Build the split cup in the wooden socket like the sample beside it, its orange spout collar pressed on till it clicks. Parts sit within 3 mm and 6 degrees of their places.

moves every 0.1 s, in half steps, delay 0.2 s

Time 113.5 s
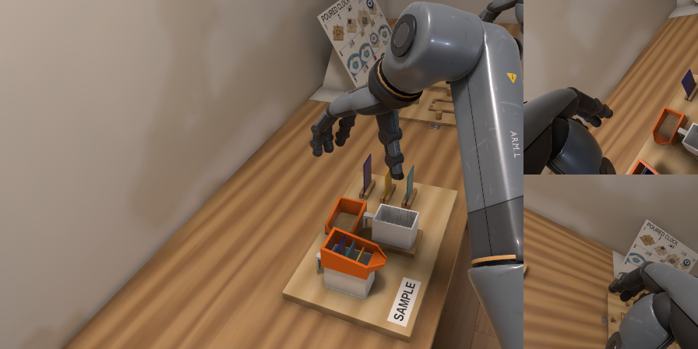C534 R610586471500600500439499579096t517487622i529606624m506607625r482607621e704573477 L528592393501600500561499421096t517513622i529394623m506393625r482393621e555600305

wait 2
Lr501511502
Lr504542495
Lr505563468
Lr503550450
Lr501522458
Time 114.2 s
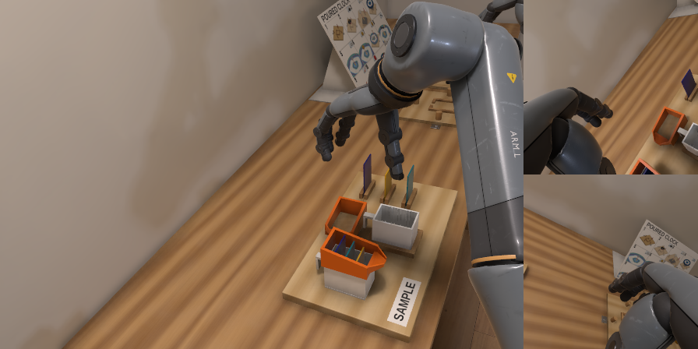C534 R610586471500600500438499579096t517487622i529606624m506607625r482607621e704573477 L528592393501600500561499421096t517513622i529394623m506393625r487450602e555600305

hold
Lr500501493
Lr500499495
L504506510500498500500t500494502i499506501m500506500r500499496
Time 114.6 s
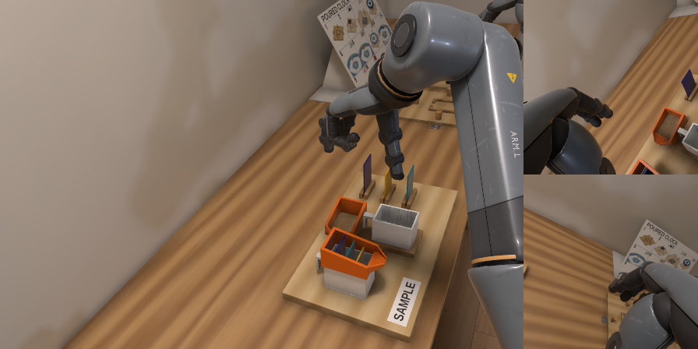C534 R610586471500600500438499579096t517487622i529606624m506607625r482607621e704573477 L528592393501600500561499421096t517513622i529394623m506393625r487461570e555600305

L510516523500496500500t500489502i499511501m500512500
L519530542500492500500t500488501i499511500m500512500
L526542561500488500500t500488500i499512500m500512500
L532548572500484500500t500490500i499512500m500512500
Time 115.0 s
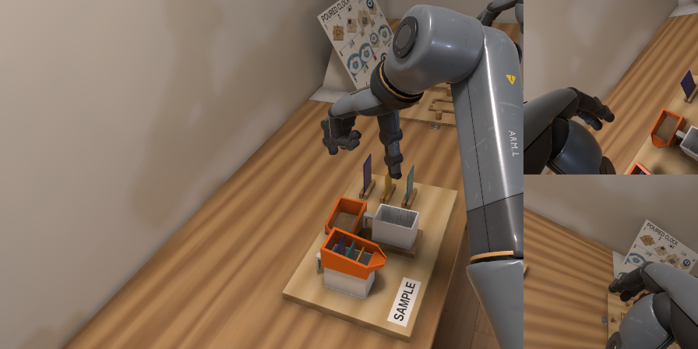C534 R610586471500600500438499579096t517487622i529606624m506607625r482607621e704573477 L530596398501600499564499423082t517503624i528405625m506404625r487460567e555600306

L532552578502484502500t500489500i499513500m500512500
L532554578502484502500t500487500i499512500m500512500
L534556578502484500500t500489500i499512500m500512500
L534556578502484500500t500490500i499512500m500512500
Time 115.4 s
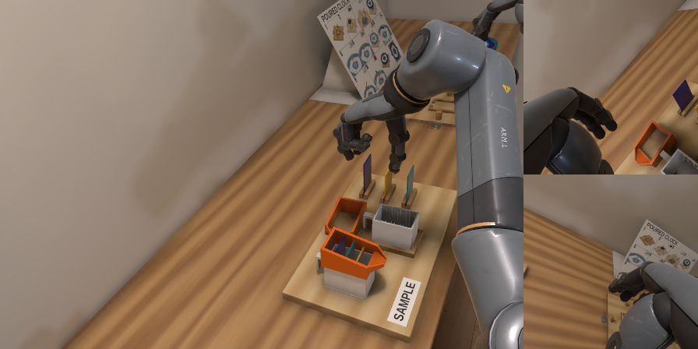C534 R610586471500600501439499579096t517487622i529606624m506607625r482607621e704573477 L537607415500600499573499431052t517489624i527421625m506419625r487460567e551598315

L535556580502484500500t500491500i499511500m500512500
L535554580502484500500t500490500i500505500m500505500
L535554580500484500500t500495500i500501500m500502500
L532552574500484500500t501490497i499507498m500507498r500500499
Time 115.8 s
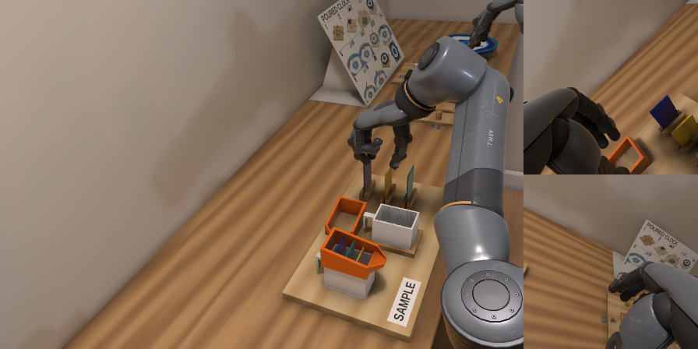C534 R610586471500600501438499579096t517487622i529606624m506607625r482607621e704573477 L544619432500600500581500441027t517477624i525434625m506433625r487460567e549603333

L531550570502486500500t500498500i500501500m500503500r500500499
L525540557502490500500t500492498i500504499m500504499
L516528540500492502500t501481495i499508498m500507497r500500497
L509516521t500499500i500501500m500501500r500500501
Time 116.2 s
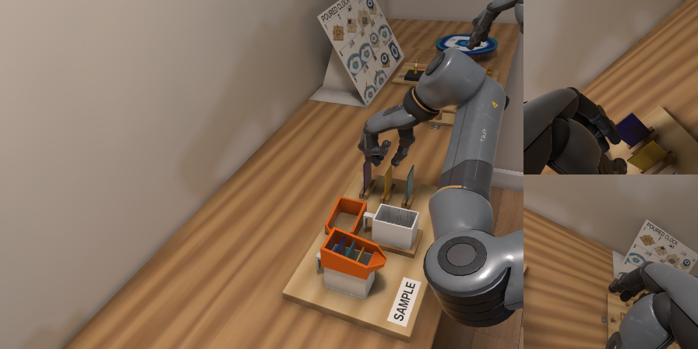C534 R610586471500600500439499579096t517487622i529606624m506607625r482607621e704573477 L551630447500600500586499450017t517470623i525437624m506436624r487460566e552608349

L505506507502498500500t499508502i500495501m500496501
Lt499512503m500494502r500500502
hold
hold
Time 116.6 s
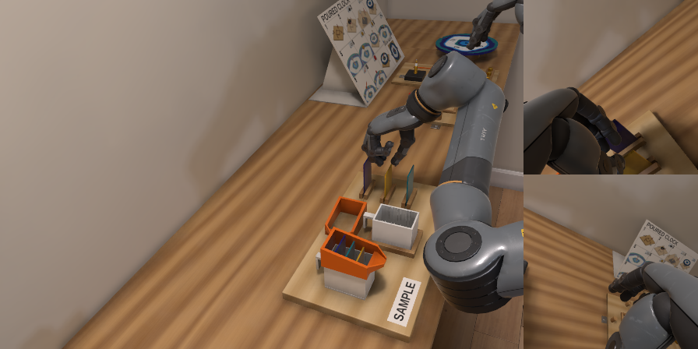C534 R610586471500600500438499579096t517487622i529606624m506607625r482607621e704573477 L552632450500600500588500452017t517469623i525436624m506436624r487460567e554610352

hold
L498508498t500496500i500502500m500503500
L497520496t500495500i500504500m500504500
L497526496m500505500
L500524498t500496500i500504500m500505500
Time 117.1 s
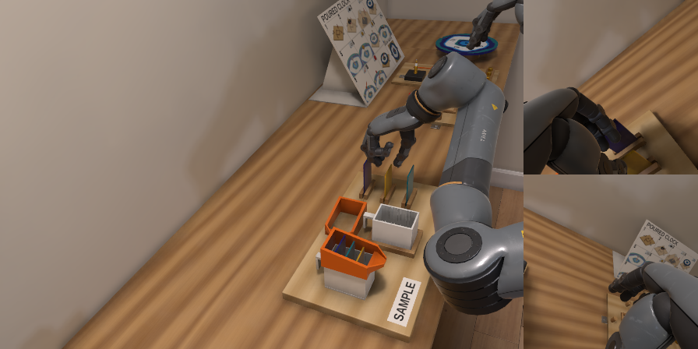C534 R610586471500600500438499579096t517487622i529606624m506607625r482607621e704573477 L552634449500600500588500452015t517468623i525437624m506437624r487460567e554610351

L500518500t500496500i500504500m500505500
L500510500t500496500i500504500m500505500
Lt500496500i500504500m500505500
Lt500496500i500504500m500505500
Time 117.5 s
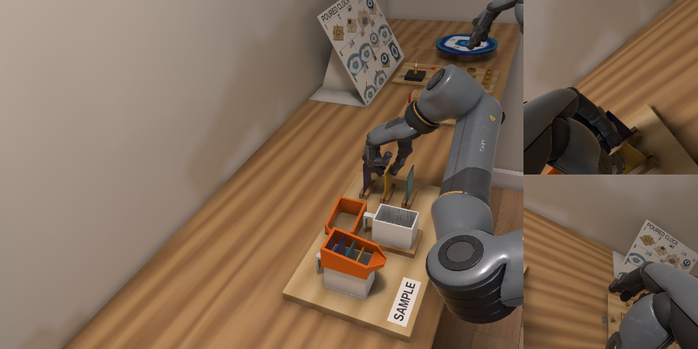C534 R610586471500600500438499579096t517487622i529606624m506607625r482607621e704573477 L552638449500600500588500452004t517464623i525442624m506443625r487460567e554612350

Lt500499500i500504500m500504500
Lt500501500i500505500m500500499
Lt500496499i500501500m500502499
Lt501490497i500502499m500504498r500500498
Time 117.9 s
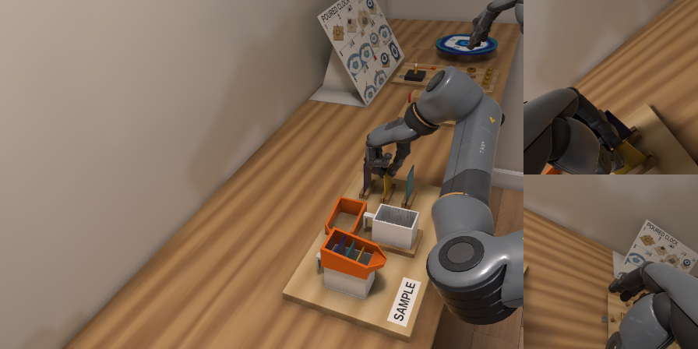C534 R610586471500600500438499579096t517487622i529606624m506607625r482607621e704573477 L552638449500600500588500452000t517463624i524446625m506446625r487460567e554612350

L500496500t502485495i500503498m500506497r500500497
L500488500i500505497r500500497
L502468500m500507497r500500497
L502448500r500500497
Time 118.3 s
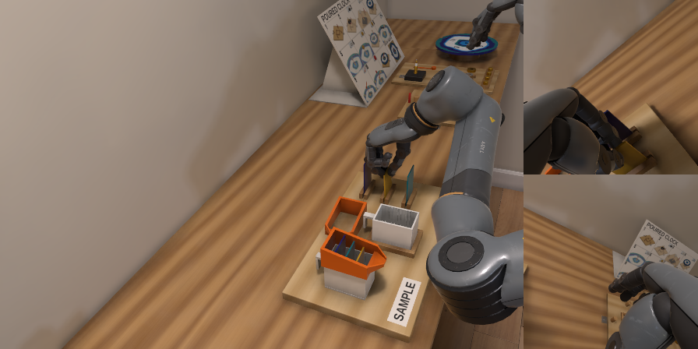C534 R610586471500600500438499579096t517487622i529606624m506607625r482607621e704573477 L552638449500600500588500452000t517461623i524446624m506446625r487460564e554611350

L500428498r500500497
L499414494
L500422474500502500500t501488496i499506498r500500497e485468494
L500444449500504502500e485480466
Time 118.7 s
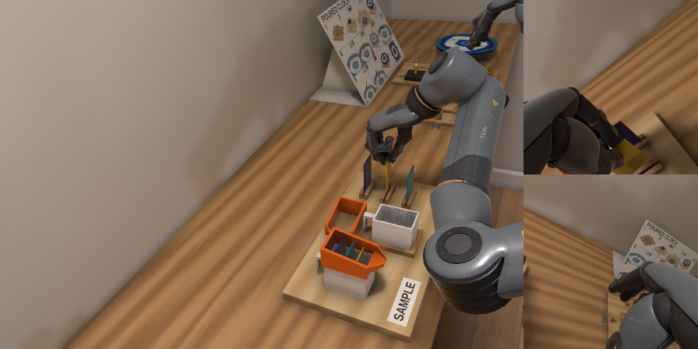C534 R610586471500600500438499579096t517487622i529606624m506607625r482607621e704573477 L552625449500600500588500452000t517460623i524445624m506447625r487460561e553607353

L500472423501504504500e488498433
L497496405501504504500r500499498e492506408
L496502399503506504500
L499504401503506504500
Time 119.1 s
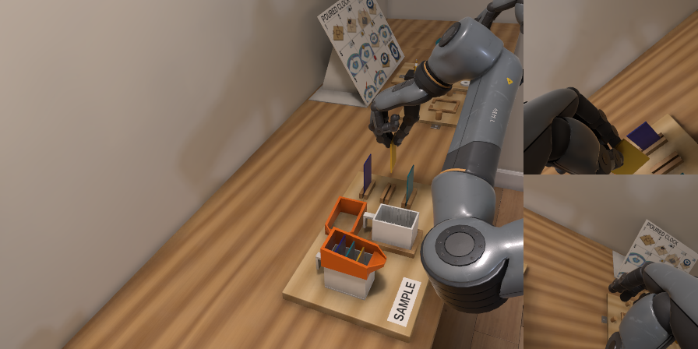C534 R610586471500600500438500579096t517487622i529606624m506607625r482607621e704573477 L551615433498600501586503449000t517460623i524445624m506447625r487459558e550605340

L501506413501504504500r500498499
L501512431500504502500
L502522459
L503528483
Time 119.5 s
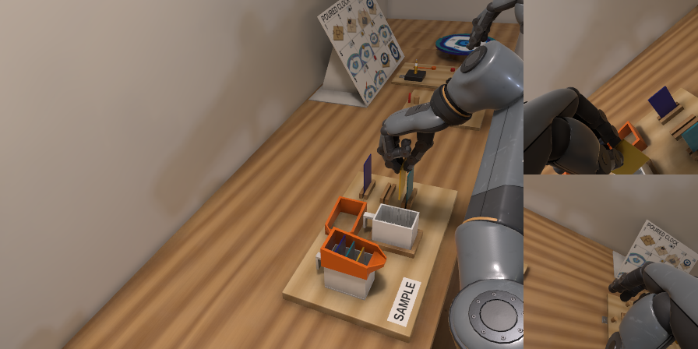C534 R610586471500600500438499579096t517487622i529606624m506607625r482607621e704573477 L551616414495600504584506446000t517460623i524445624m506447625r486457556e552605318

L502518498498500500500
hold
hold
hold
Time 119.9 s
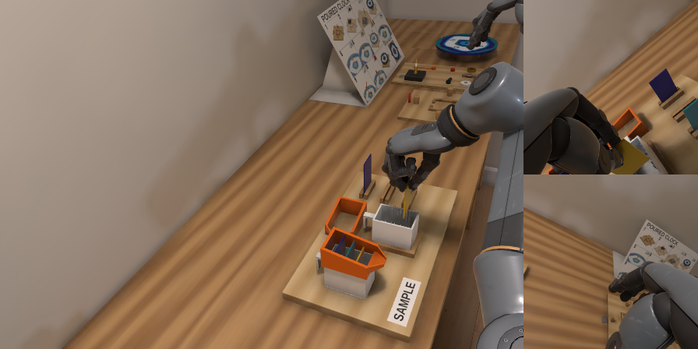C534 R610586471500600500438500579096t517487622i529606624m506607625r482607621e704573477 L552620413495600503584506446000t517460623i524445624m506447625r486457556e554606314

L502506500496504503500
L504512499495508505500
L502512500497508505500
L500510500
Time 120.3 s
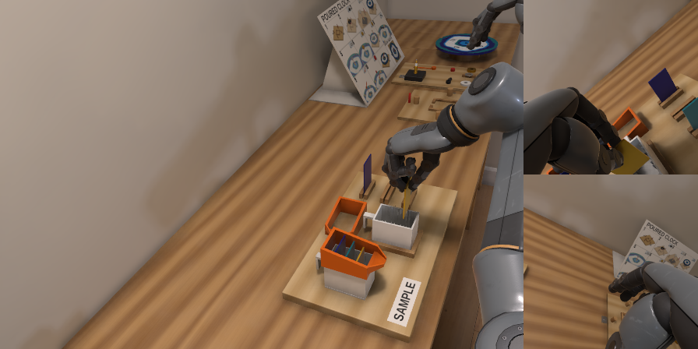C534 R610586471500600500438499579096t517487622i529606624m506607625r482607621e704573477 L552621412494600502582506444000t517460623i524445624m506447625r486457556e554606314

L496510499
L494510499
L496512501
L498514500
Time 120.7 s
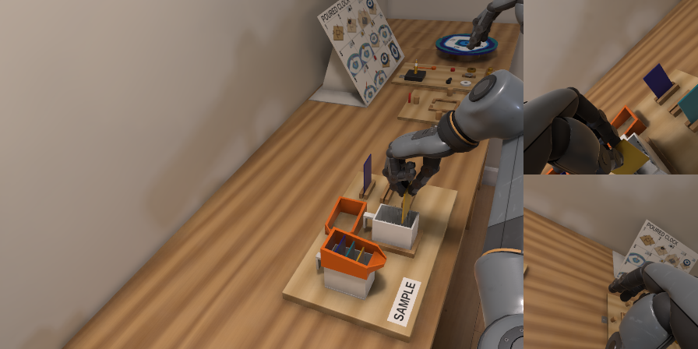C534 R610586471500600500438499579096t517487622i529606624m506607625r482607621e704573477 L551623412493600501581506442000t517460623i524445624m506447625r486457556e554606313

L500522500
L502530500
L500536500
L500540500
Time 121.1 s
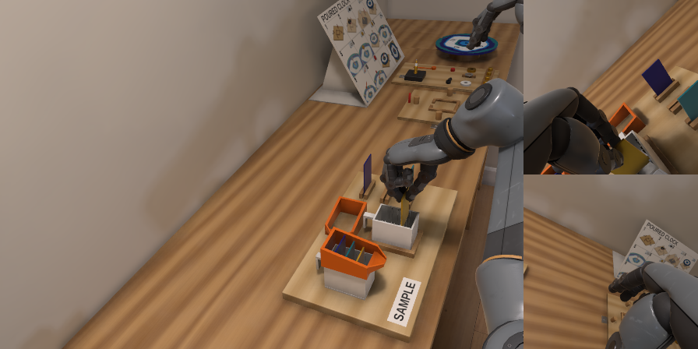C534 R610586471500600500438499579096t517487622i529606624m506607625r482607621e704573477 L551628412493600501581507442000t517460623i524445624m506447625r486457556e555607312

L500536500
L500526500e503500493
L500516500
hold
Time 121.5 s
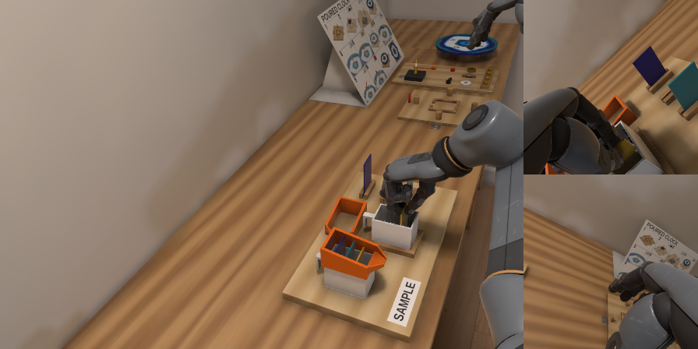C534 R610586471500600500438499579096t517487622i529606624m506607625r482607621e704573477 L551636412493600501581507442000t517460623i524445624m506447625r486457556e557609310

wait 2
L500498500t500494498i500503499m500503498
Lt501500500i500501500m500501500
L500496500t500501500i500499500m500499500
Lt500501500i500498500m500498500
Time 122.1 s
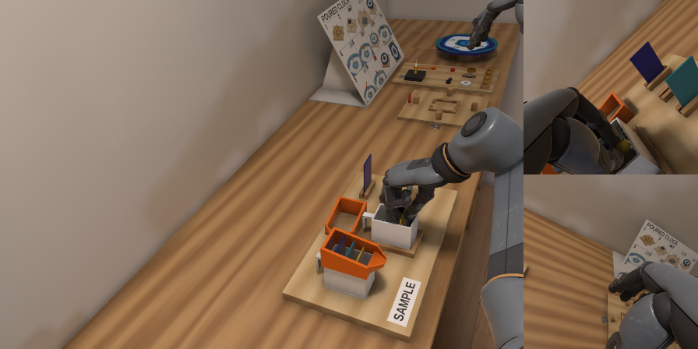C534 R610586471500600500438499579096t517487622i529606624m506607625r482607621e704573477 L551636412493600501581507442000t517462624i524445625m506447625r486457556e557609309

Lt500502500i500497500m500497500
Lt500502500i500497500m500497500
L500498500t500505500i500496500m500494500r500502504
L500494500r500503506
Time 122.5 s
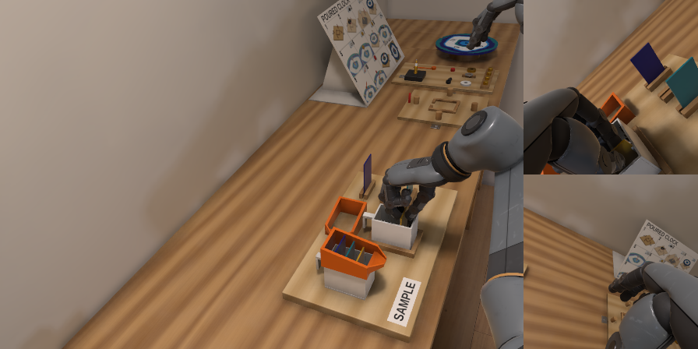C534 R610586471500600500438499579096t517487622i529606624m506607625r482607621e704573477 L551636412493600501581507442005t517464624i525442624m506443625r486457556e556609310

L502480502t500502500r500502507
L504468510500498500500r500501506
L511474531500496498500r500500504
L519488556499494496500
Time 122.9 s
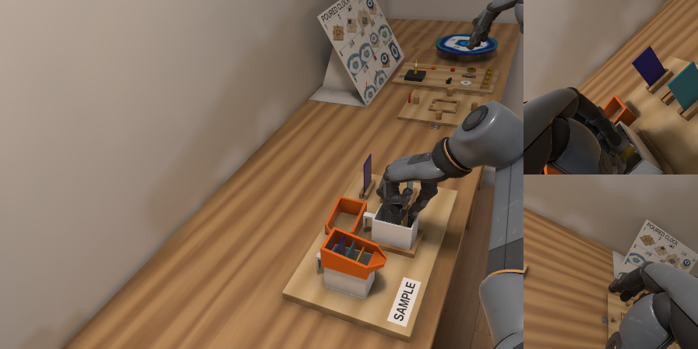C534 R610586471500600500438499579096t517487622i529606624m506607625r482607621e704573477 L552631414493600501582507442012t517467624i525439624m506439625r487460565e556608312

L525496579499492494500r500500501
L531498592501490494500r500500501
L530498590501490494500
L527496581499492494500
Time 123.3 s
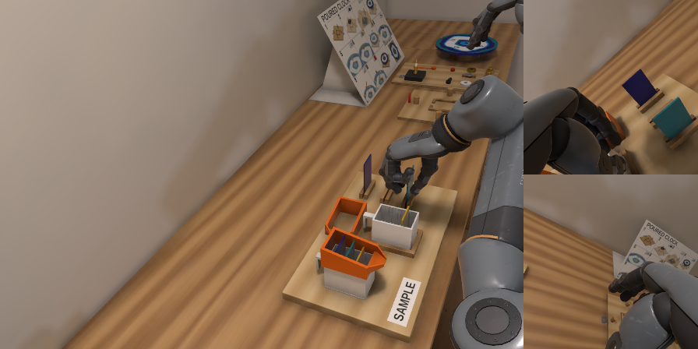C534 R610586471500600500438499579096t517487622i529606624m506607625r482607621e704573477 L557631429496600500585503447011t517467624i525439624m506439625r487460566e553613333

L522498561499494496500
L514500540502496498500
L507500519502498498500
hold
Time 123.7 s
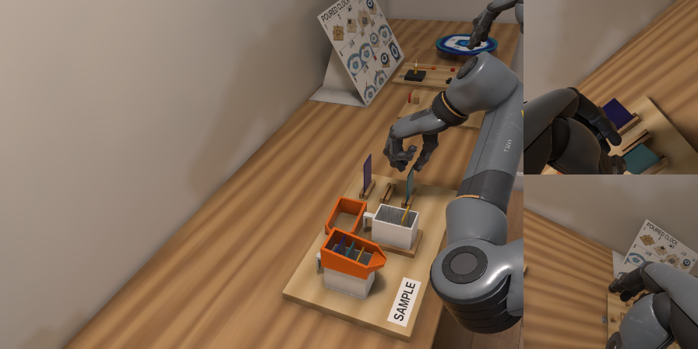C534 R610586471500600500439499579096t517487622i529606624m506607625r482607621e704573477 L562630443500600500587500451011t517467624i525439624m506439625r487460567e556614350

L500498498
hold
hold
hold
